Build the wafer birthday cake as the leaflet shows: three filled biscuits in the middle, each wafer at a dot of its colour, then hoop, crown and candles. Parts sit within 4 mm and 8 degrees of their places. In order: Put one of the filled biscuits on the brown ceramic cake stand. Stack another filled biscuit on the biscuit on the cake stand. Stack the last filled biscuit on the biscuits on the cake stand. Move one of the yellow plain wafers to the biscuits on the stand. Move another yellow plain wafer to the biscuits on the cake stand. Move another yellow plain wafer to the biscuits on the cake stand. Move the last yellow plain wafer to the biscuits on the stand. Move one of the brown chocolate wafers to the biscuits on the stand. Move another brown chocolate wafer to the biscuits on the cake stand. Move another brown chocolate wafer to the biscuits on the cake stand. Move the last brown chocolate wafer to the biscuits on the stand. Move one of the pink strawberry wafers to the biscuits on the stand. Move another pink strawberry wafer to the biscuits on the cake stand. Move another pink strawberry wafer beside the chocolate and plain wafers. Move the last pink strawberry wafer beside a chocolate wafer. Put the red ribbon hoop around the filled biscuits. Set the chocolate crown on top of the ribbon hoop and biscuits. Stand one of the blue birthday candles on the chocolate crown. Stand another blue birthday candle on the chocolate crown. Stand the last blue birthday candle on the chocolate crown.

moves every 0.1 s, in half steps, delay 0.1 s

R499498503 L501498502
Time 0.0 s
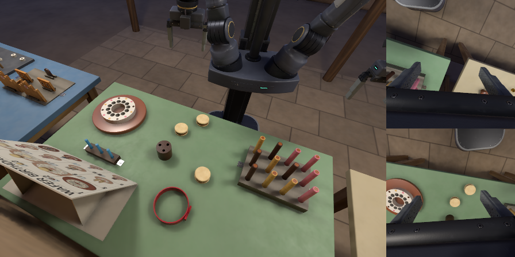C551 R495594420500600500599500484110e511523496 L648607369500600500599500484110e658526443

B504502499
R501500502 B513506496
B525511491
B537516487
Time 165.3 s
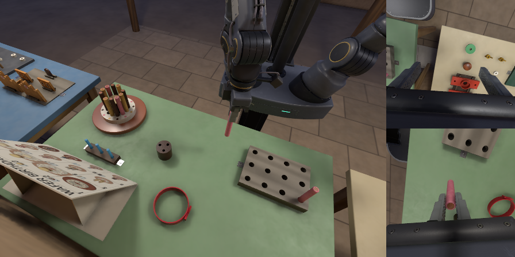C551 R530614352500600500495500400017e527508413 L679603323500600500596500472110e668510392

R397484536501520502500
R397484536501518502500
R396486534500518503500
R397486536498520501500
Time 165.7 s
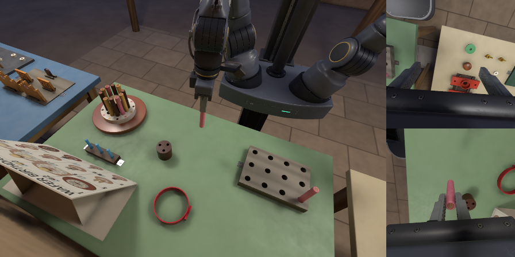C551 R507611359500600500481500402017e520508422 L678603323500600500596500472110e668510392

R397484536500520500500
R396484537500520500500
R397486536501518502500
R394484535501520502500
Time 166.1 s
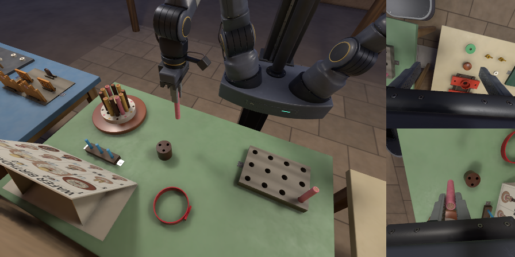C551 R485608366500600500467500406017e517509425 L678603323500600500596500472110e668510392

R399484534500520500500
R397486536498518501500
R397486536500518503500
R399484534501520502500
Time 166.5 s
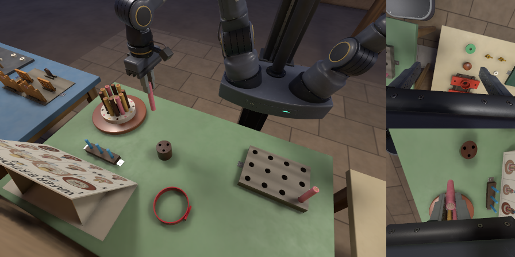C551 R462605373500600500454500411017e514510422 L678603323500600500596500472110e668510392

R399484534500520500500
R396486537500520500500
R396486537500518500500
R399484534498518501500
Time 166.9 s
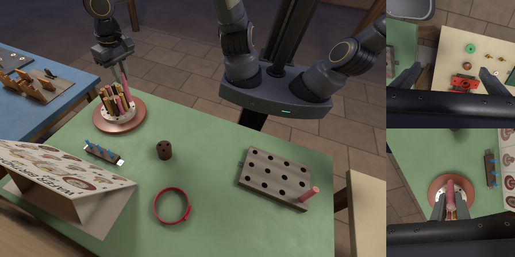C551 R440602380501600500441501419017e507515413 L678603323500600500596500472110e668510392

R397484536500520503500
R397486536501520502500
R407500532500516500500
R423520530498514501500
